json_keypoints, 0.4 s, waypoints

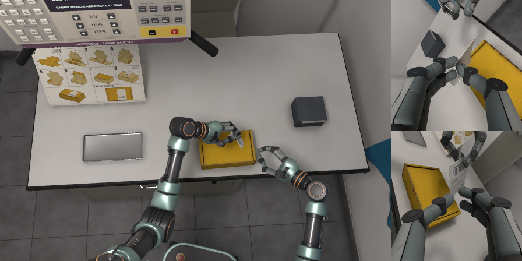R 565 -110 1003, 47 82 -33, 76 -18 63, 7, tips 0 -13 146, 12 11 146, -12 11 146. L 606 -1 1013, 25 -75 -61, -71 29 -65, 0, tips 0 7 145, 12 -6 146, -12 -6 146. Base. Camera 171 57 2234, 33 7 -94, 22 -98 1
{"right": {"points": [508.4, -208.3, 1041.8, 554.8, -107.5, 994.2, 575.0, -112.4, 1011.0], "thumb": [0.0, -12.5, 145.7], "index": [11.5, 11.1, 146.3], "middle": [-11.5, 11.3, 146.2]}, "left": {"points": [575.5, 88.9, 1086.0, 598.8, 1.8, 1006.2, 612.9, -4.0, 1019.1], "thumb": [0.0, 6.8, 144.8], "index": [11.5, -5.9, 146.0], "middle": [-11.5, -5.9, 146.0]}, "base": [0.0, 0.0, 0.000]}

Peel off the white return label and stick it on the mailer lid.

{"right": {"points": [520.5, -219.7, 1027.4, 562.4, -116.6, 980.6, 585.0, -124.5, 990.7], "thumb": [0.0, -12.5, 145.8], "index": [11.5, 11.2, 146.2], "middle": [-11.5, 11.2, 146.5]}, "left": {"points": [553.2, 97.8, 1045.3, 593.9, -1.6, 990.8, 607.0, -2.5, 1005.9], "thumb": [0.0, 4.1, 143.6], "index": [11.5, -3.6, 145.1], "middle": [-11.5, -3.5, 145.0]}}
